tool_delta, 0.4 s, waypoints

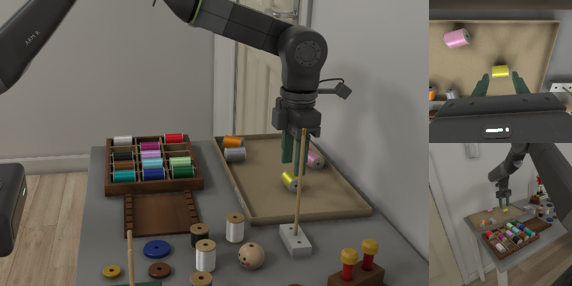R 159 411 910, 0 100 0, 26 0 -97, 51. Base. Camera 471, 0 38 93, 100 -1 0

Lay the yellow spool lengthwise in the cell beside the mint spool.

R501499522500500500500 B500500500
